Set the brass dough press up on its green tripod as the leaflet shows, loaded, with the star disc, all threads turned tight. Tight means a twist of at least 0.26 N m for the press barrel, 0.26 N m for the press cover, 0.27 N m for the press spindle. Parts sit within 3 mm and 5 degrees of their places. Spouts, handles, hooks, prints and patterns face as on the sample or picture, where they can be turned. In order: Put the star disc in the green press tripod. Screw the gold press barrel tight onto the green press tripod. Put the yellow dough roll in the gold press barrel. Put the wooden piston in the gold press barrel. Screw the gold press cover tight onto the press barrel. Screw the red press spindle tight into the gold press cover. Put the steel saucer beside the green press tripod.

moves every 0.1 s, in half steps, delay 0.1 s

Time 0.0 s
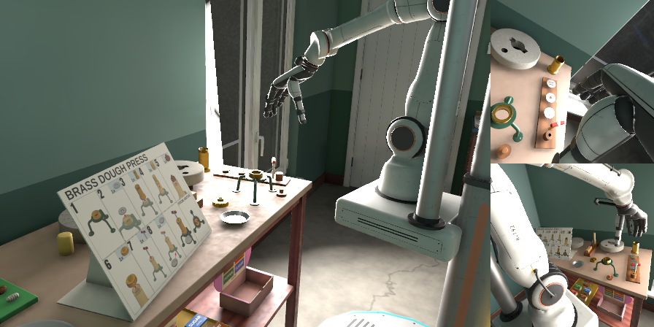C518 R536571604500600500429500570136t521485675i530648677m506649678r482650673l460647646e627479508

hold
R500504500
R500514500e500516500
R502528499e502534499
R502542499e502544499
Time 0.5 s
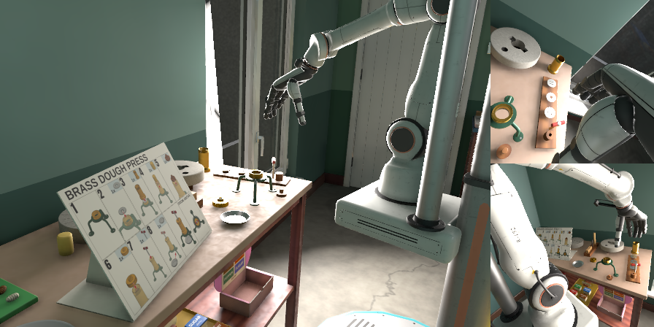C518 R536573604500600500429501570136t521485675i530648677m506649678r482650673l460647646e627480508

R501552502e498544501
R500554500e497542502
R502546499e500542500
R502538499e502542499
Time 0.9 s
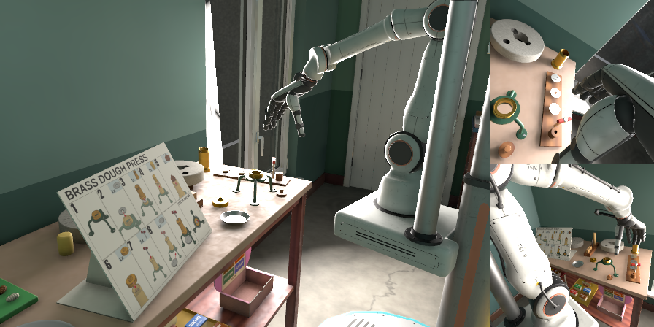C518 R536584604500600499429501570136t521485675i530648677m506649678r482650673l460647646e627489509

R503538501e502542499
R501540502e500542500
R500542500e500542500
R500540500e500542500
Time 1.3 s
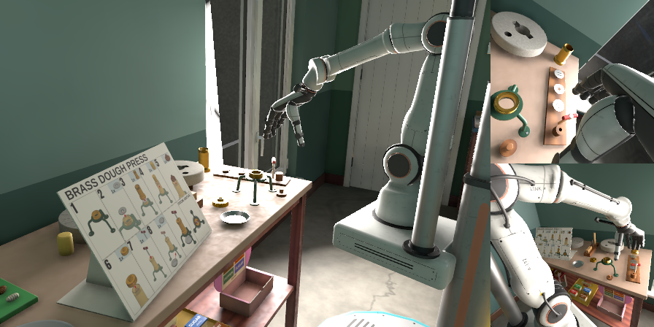C518 R536593604500600500429500570136t521485675i530648677m506649678r482650673l460647646e627498508

R502532499e503542498
R503518501e502534496
hold
hold
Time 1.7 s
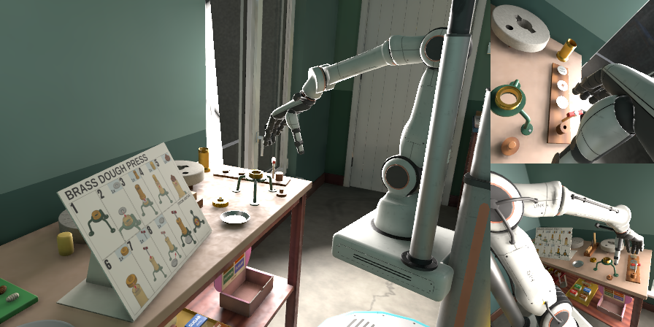C518 R536599604500600500429500570136t521485675i530648677m506649678r482650673l460647646e627507508

R500500500
hold
hold
Rm500499500
Ri498500500m500483501r500491501l500499501
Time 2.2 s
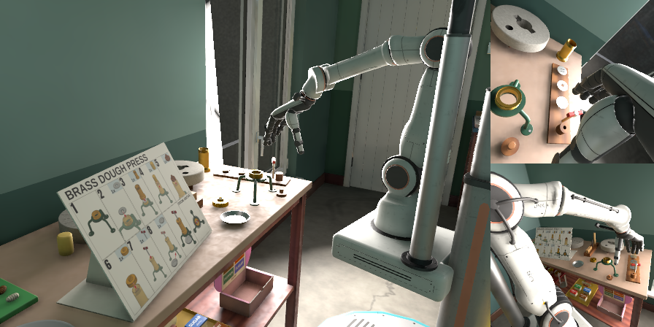C518 R536599604500600500429501570136t521485675i530648677m506649678r482650673l460647646e627507508

Ri495500500m501438481r500454496l502475509
Ri493500499m502419447r502414462l507431500
Ri494500499m503436436r503422433l510412463
Rm502473452r503458429l507438436
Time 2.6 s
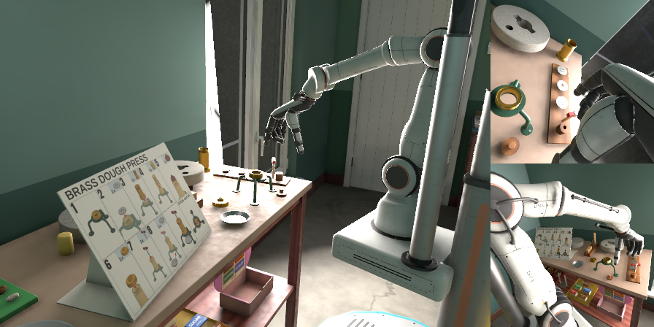C518 R536599604500600500429501570105t521484675i524648677m507575644r484580654l464598654e627507508

Rr501491458l503478441
Rm500498491r501499485l500499471
Rm500500494r500500497l501500495
Rr500500498l501500497
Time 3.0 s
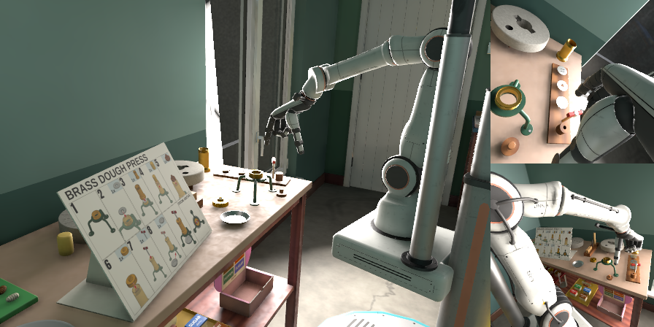C518 R536599604500600500429500570099t521484675i522648676m508561609r486557596l469555587e627507508

hold
hold
R485510513500506500500t500502501i499493502
R467522530500512500500t500507501i499486502
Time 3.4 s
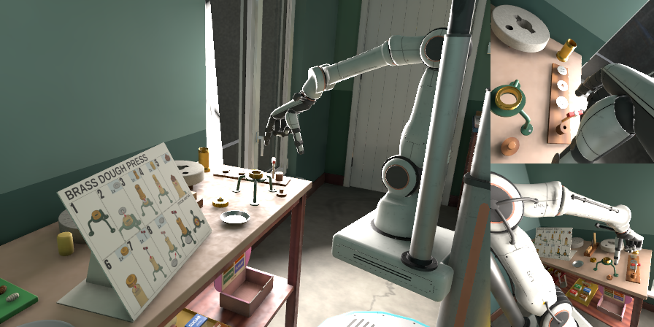C518 R536599604500600500429500571099t521484675i522648676m508562606r486557594l470555585e627507508

R450534544500518500500t500512502i500482502
R439538553501522502500t500514501i500487500
R434542556503524501500i500489500
R434544559504526502500i500489500
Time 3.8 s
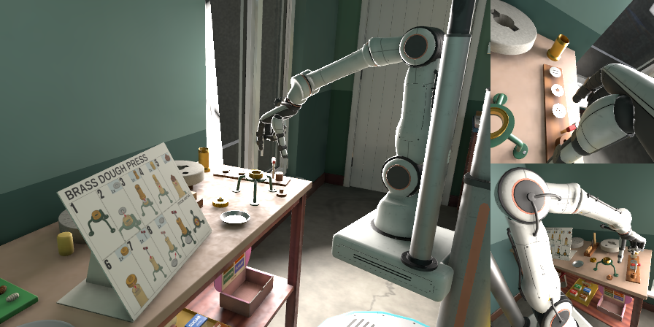C518 R525606614500600499440501580075t522498679i521629678m508562606r486557594l470555585e618506519

R433542558504526502500t500503498i500487500
R434542556504524502500t500508499i500488498
R435540558504524502500t500511500i500488490
R436540555504524502500t500512500i501489485
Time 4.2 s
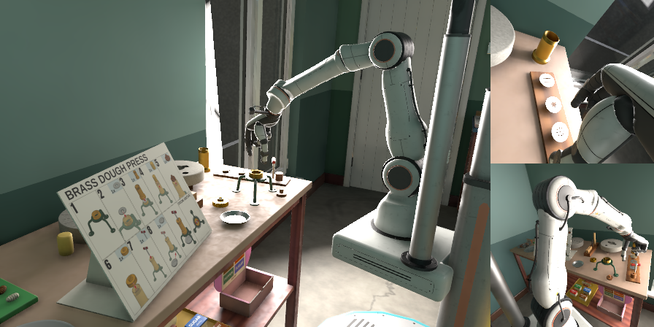C518 R508617628500600499458501591057t522507676i521611675m508562606r486557594l470555585e598511537

R446534549506522501500t500512500i500496491
R460524537506516501500t500511497i501497492
R479510519504508502500t500510492
R494502506t500510484
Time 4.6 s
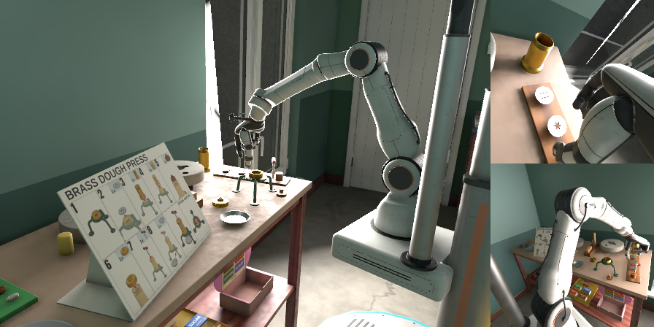C518 R499623636500600501468499595041t522520675i522604663m508562606r486557594l470555585e588516544

Rt499503493
Rt500504491
Rt500501501i500498499m500500499r500500499l500500499
Rt500505500i500495498m500500496r500501497l500500497
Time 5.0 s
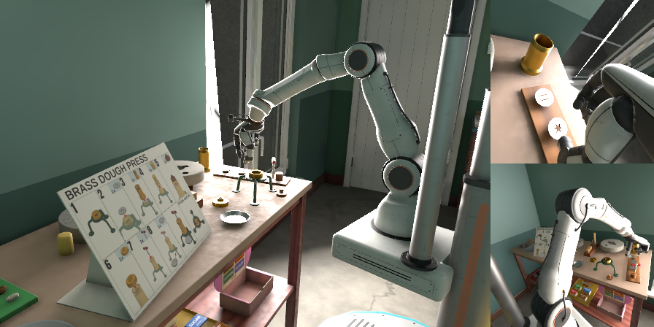C518 R499623636500600502469498595033t522528663i523603661m508562606r486557594l470555585e587517544

R503496501t500501497i499500500m500501500r501500500l500500499
R504496499i500502500m500500501r500500501
R504496499t501499495l501500501
hold
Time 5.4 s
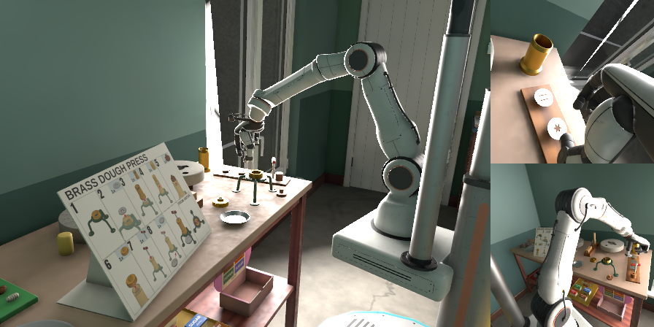C518 R499623636500600502469498595031t522530660i523603660m508562605r486557594l469555584e587516544

hold
R501518502
R501540504500502500500
R501550504
R501544502
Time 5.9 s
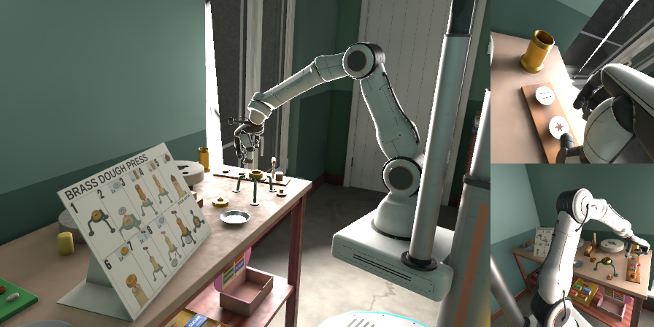C518 R499627636500600502469498595031t523530658i523603660m508562606r486557594l470556584e586518546

R503542501
R502538499
R502524499
hold
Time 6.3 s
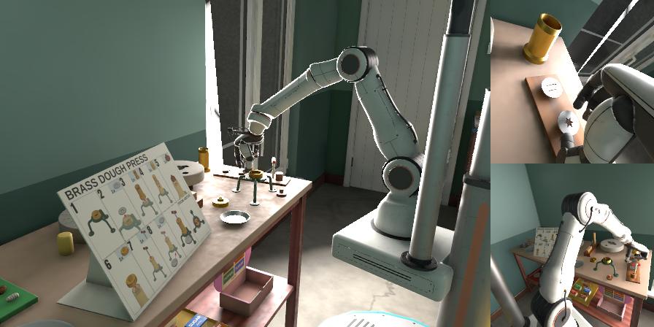C518 R499637637500600501470499595031t523530658i523603660m508562606r486557594l470556584e583520548

hold
hold
R503500501
R503502501
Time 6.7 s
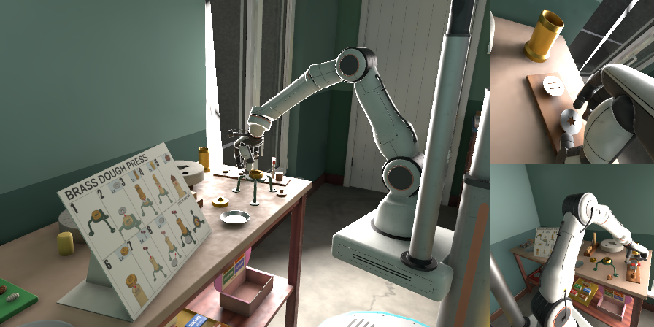C518 R499638637500600502470498595031t523530658i523603660m508562606r486557594l470556584e582520549

R503502501499498498500
hold
R502498499500500500500
hold
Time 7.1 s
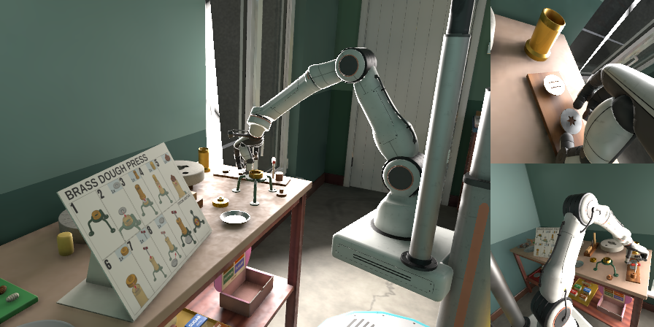C518 R499638637501600501469499595031t523530658i523603660m508562606r486557594l470556584e582521549

hold
Rt501503496i501497496
Rt501505496i501495496
hold
Rt500503499i500495500
Ri500495500
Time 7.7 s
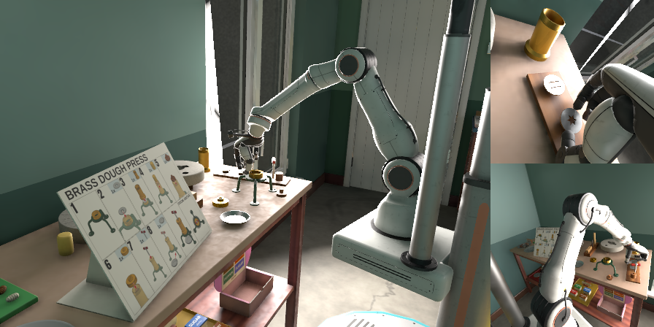C518 R499638637500600501469499595025t524534655i524599656m508562606r486557594l470556584e582521549

Ri500499500
Rt500499501i500499499
R502498499t500501501i500498499m500500497r500500497l500500498
Rm500499495r500500496l500500496
R502496499t501504498i501495499r500500496
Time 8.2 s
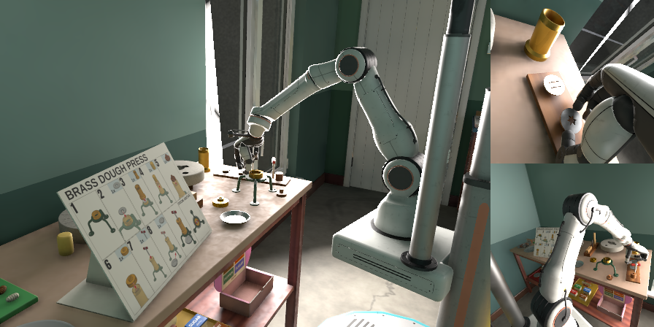C518 R499638637500600501469499595024t523534655i524597656m509562605r486557593l470556584e582520549

Rt501505498m500500495r500500496l501501496
R503496501r500501496
R503496501m501501497l501501497
R502494499i500496499m500501497r500501497l500501498
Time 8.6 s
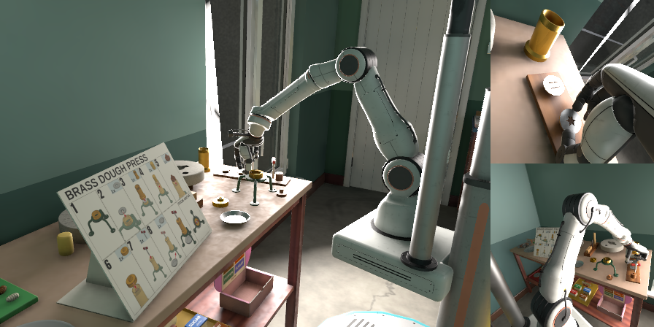C518 R499638637500600501469499595021t524535655i524595656m509561598r486557588l470556579e582520549

R502494499r500502498
R502494499
R502490499
R500476500
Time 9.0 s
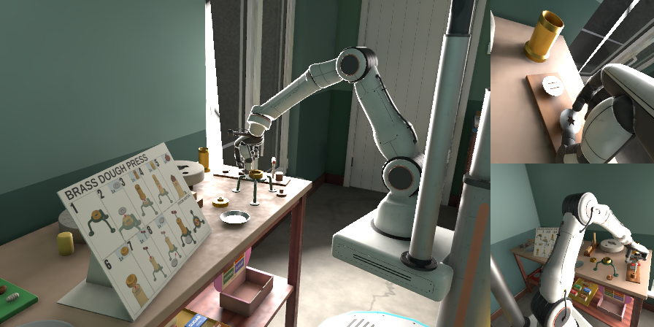C518 R499637637500600501469499595022t524536655i524595656m509562596r486559585l469557577e583520548

R500462500
R502454499
R502456499
R502472499
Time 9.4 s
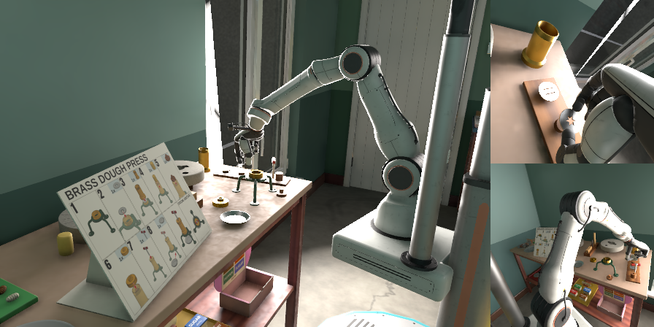C518 R499630637500600502469499595022t524536655i524595656m509562596r486559585l469557577e585518547

hold
hold
hold
R507488478500498500500
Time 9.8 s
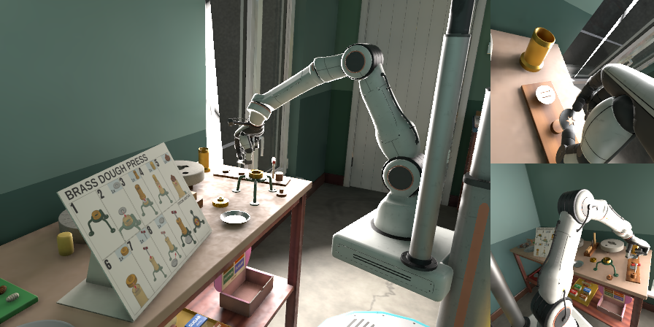C518 R499627637500600501469499595022t524536655i524595656m509562596r486559585l469557577e586518546

R512476453500494500500
R518462430500492500500
R521460416500490500500
R523458409500490500500
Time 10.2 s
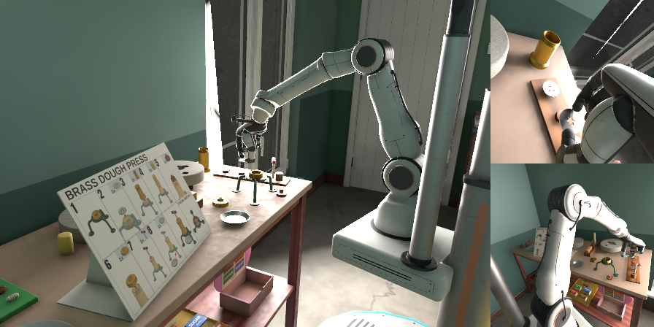C518 R502621626500600502465498594022t524536655i524595656m509562596r486559585l469557577e591514540

R522458408499488498500
R522458408497488499500
R522458408497490499500
R523460409496490498500
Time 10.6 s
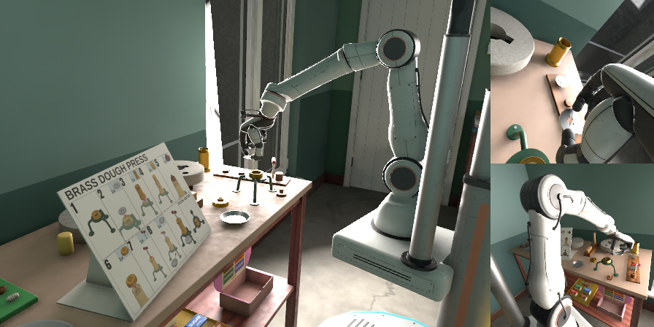C518 R506613606499600503457497590022t524536655i524595656m509562596r486559585l469557577e604508527

R523464409496490498500
R520470422497490499500
R515476439497492499500
R508488466496496498500
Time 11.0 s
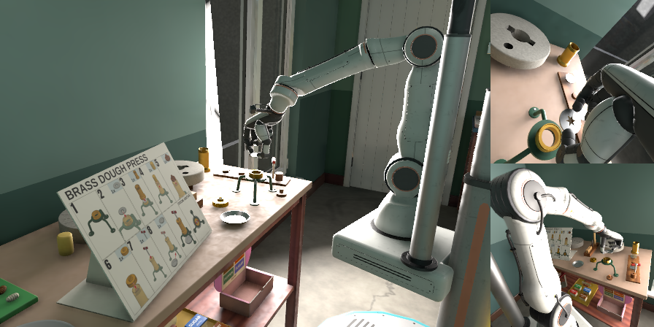C518 R511605589499600503451497587022t524535655i524595656m509562596r486559585l469557577e618506518

hold
hold
hold
hold
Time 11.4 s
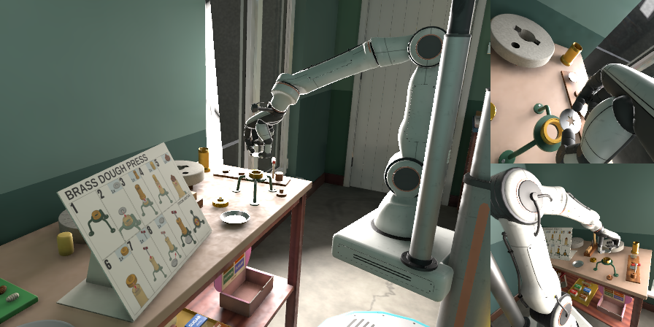C518 R511605586500600502450498587022t524535655i524595656m509562596r486559585l469557577e621506517

hold
R502516499500504500500
R502534499500506500500
R503546498500508500500
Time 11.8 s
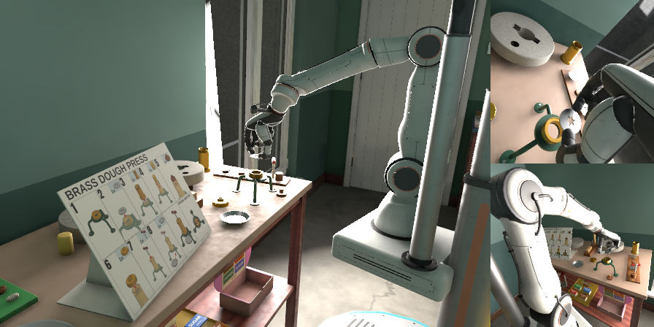C518 R511607586500600502452499588022t524535655i524595656m509562596r486559585l469557577e620506517

R503546498500508500500
R502542499
R503534501
R503518501
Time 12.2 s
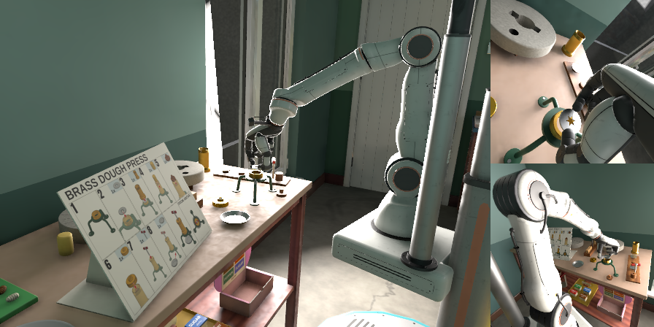C518 R512617585501600501456499590022t524535655i524595656m509562596r486559585l469557577e616506519

hold
hold
hold
R500502500
R500506500
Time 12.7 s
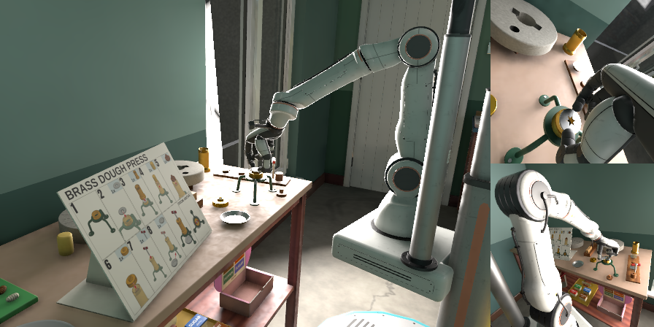C518 R512618585500600502456499590022t524535655i524595656m509562596r486559585l469557577e615506520

R500508500
R501508502
R503506501
R502498499
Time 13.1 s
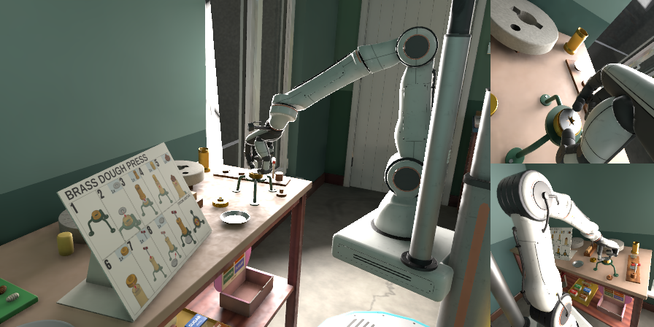C518 R511620586500600502455499589022t524535655i524595656m509562596r486559585l469557577e614506520

hold
hold
hold
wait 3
R503498501501498502500t500501500i500499500
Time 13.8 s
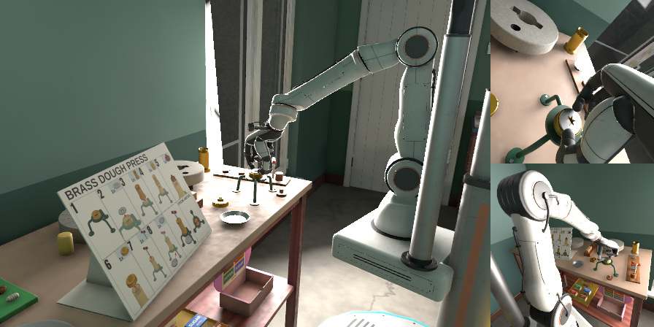C518 R511620585500600502455499590022t524535655i524595656m509562596r486559585l469557577e614506520

R503498501501496502500t500499500i500501500
R503496501498496501500
R501480502t500498500i500502500
R501460502t499496500i499505500m500500502r500499502l500499502
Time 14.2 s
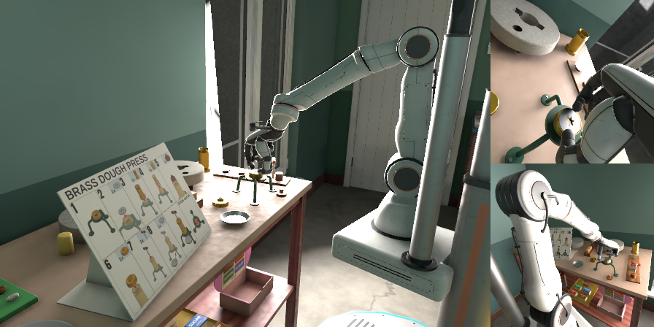C518 R511619585500600501453499588023t524535655i524595656m509562596r486559585l469557577e614506520

R500440500t499498500m500499506r500498504l501498503
R502430499m500499507r500498506l501498504
R500436500m500500506r500499506l501498504
R500450500m500500504r500500503l500500502
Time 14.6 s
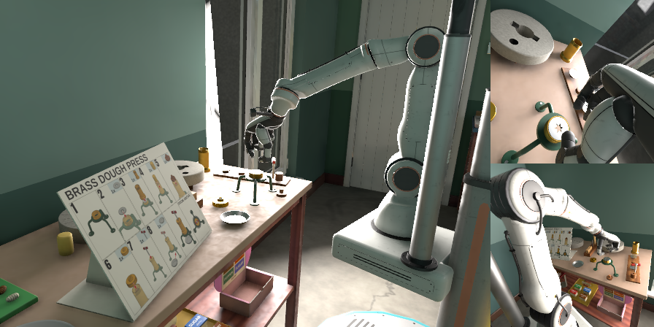C518 R511607586499600501454498589027t523532655i523600656m509561602r486557590l470555581e619506518

R502474499r499500503l500500502
Rm500500502l500501502
hold
R501500502
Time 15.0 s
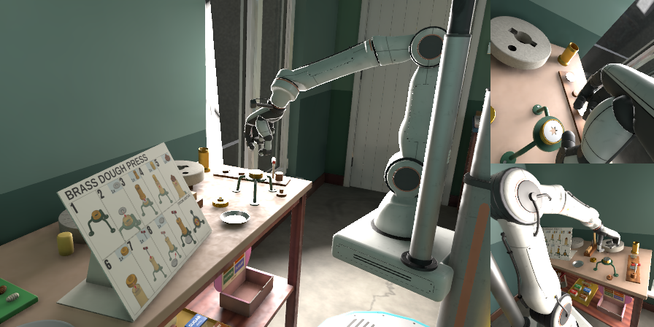C518 R511602585500600501453499589027t523532655i523600656m509561605r486557594l469555584e621506517

Ri500501500
Rt501497505i500506507m500500506
Rt501485516i501521518m499502528
Rt500471522i506536521m498531559
Rt499460515i506535513m500577563
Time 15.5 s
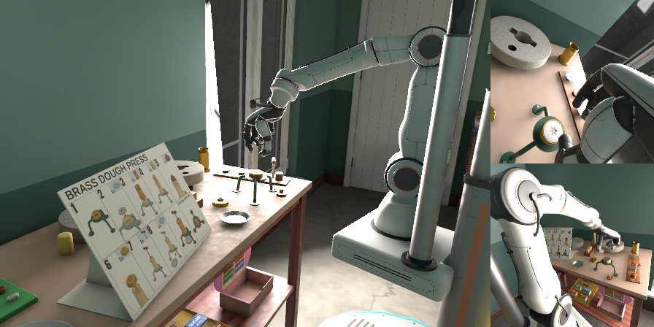C518 R511602586500600501453499588043t524523666i523615670m508561623r485557594l469556584e621506517

Rt500467505i508524503m501575542
Rt498481499i506510499m502554514
Ri504505499m501524501
Rt498498499m501511499
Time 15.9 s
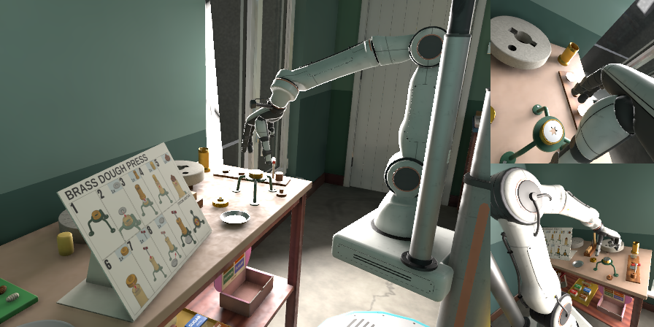C518 R511602586500600501453499588136t522486676i533647678m508641679r485557594l469556584e621506517

hold
hold
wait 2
R486502519500496500500t500509502i500497501m500497501
R469504543500492500500t500514502i500491501m500491501
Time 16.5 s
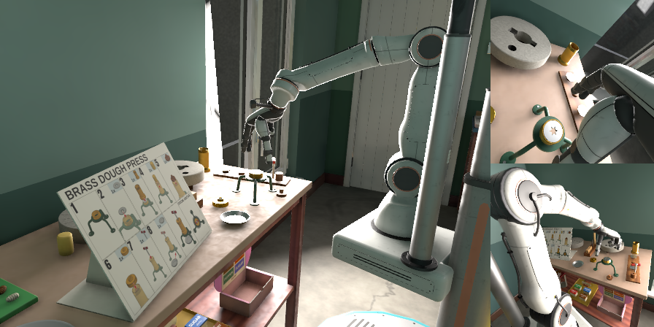C518 R511602586500600501453499588136t521484675i533648677m509649678r485557594l469556584e621506517

R453502563500490500500t500517501i500488500m500488500
R446500573500488500500t500512500i500490499m500489499
R440500579500488500500t500510499i501491499m500489499
R441502581501488502500t500512500i501489500m500488500
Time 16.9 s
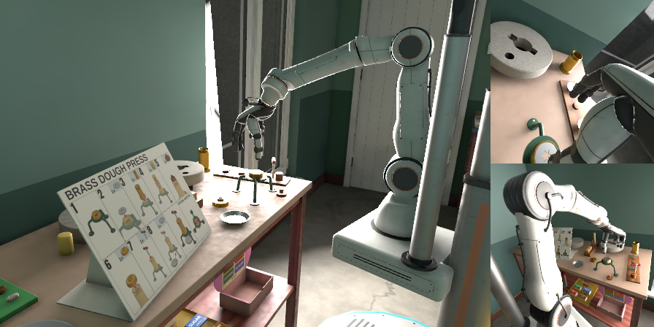C518 R502603597501600501447500585113t521502677i533635678m509637678r485557594l469556584e609507523

R441502581501486502500t500515500i500487500m500487500
R439504582502486503500t500514500i500487500m500488500
R439506582502486503500t500511500i500487500m500488500
R440506579502486503500t500508500i500487500m500488500
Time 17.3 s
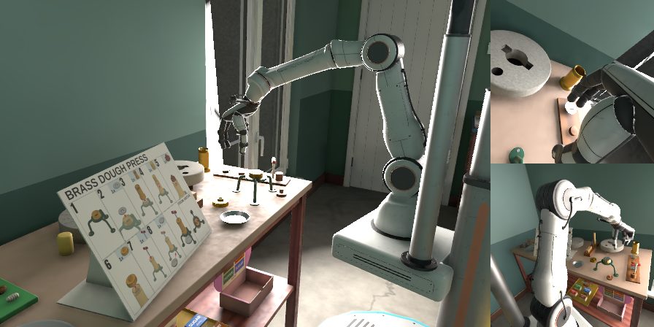C518 R488604615502600500438501579083t521517677i534621678m509622678r485557594l469556584e594512535

R440502579501488504500t500501500i500495500m500489500
R441498581501488504500t500501500i500495500m500495500
R441496581501488502500t500498500i500499500m500501500
R440494579501488502500t500506500i500495500m500499500r500500498l501500499
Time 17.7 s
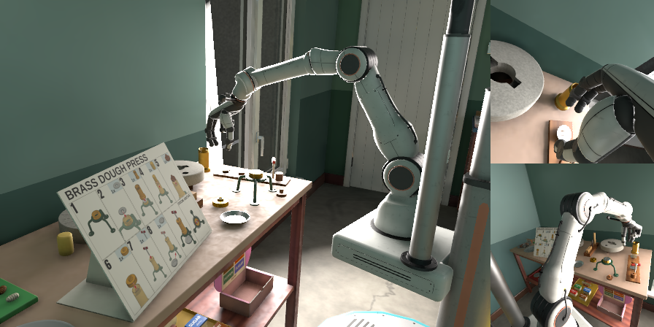C518 R475605632501600499431502572065t521523676i534610678m509609678r485557594l469556584e580521549

R444496571502488503500t500501500i500499500r501500500l501500501
R452498564502488503500t500504500i500498500l501500500
R459504557501490504500t500499500i500501500r500500501l500500501
R463516549501490504500
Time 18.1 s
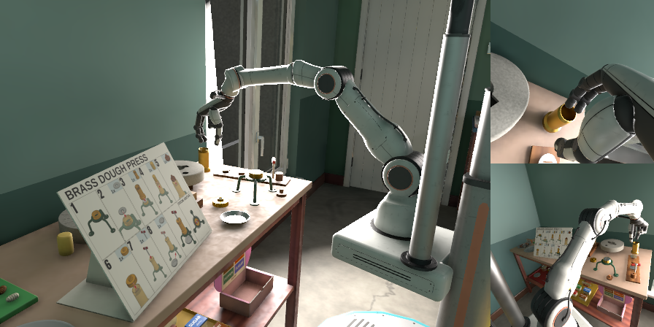C518 R463605647502600499424502565061t521525677i534607678m509608678r486557594l470556584e568537562

R475520534501492502500
R488510518
hold
hold
